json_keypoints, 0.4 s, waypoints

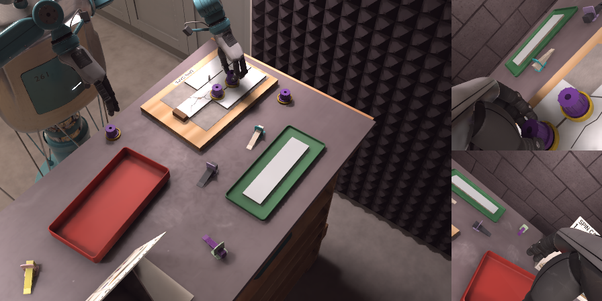R 508 -27 250, 0 0 -100, 100 0 0, 96, tips 15 -12 123, 21 106 124, 4 106 125. L 539 385 70, -1 0 -100, -100 -2 1, 20, tips 15 -29 124, 24 -64 125, 6 -65 125. Base. Camera 1371 -375 1130, -47 40 -79, 69 73 -3
{"right": {"points": [508.3, -27.3, 369.5, 450.3, -27.3, 249.5, 566.3, -27.3, 249.5], "thumb": [15.0, -12.0, 123.1], "index": [21.2, 105.6, 124.3], "middle": [4.0, 106.3, 125.3]}, "left": {"points": [540.3, 385.0, 190.1, 518.9, 384.7, 70.3, 559.4, 385.7, 70.0], "thumb": [15.0, -29.1, 123.9], "index": [24.0, -64.4, 124.8], "middle": [5.8, -64.8, 124.6]}, "base": [0.0, 0.0, 0.000]}

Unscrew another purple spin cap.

{"right": {"points": [508.5, -27.2, 369.6, 450.5, -27.2, 249.6, 566.5, -27.2, 249.6]}, "left": {"points": [541.0, 386.1, 191.3, 531.9, 376.5, 71.4, 548.6, 395.9, 71.3], "thumb": [17.5, -49.9, 117.0], "index": [21.7, -54.5, 121.6], "middle": [5.5, -55.0, 120.7]}}
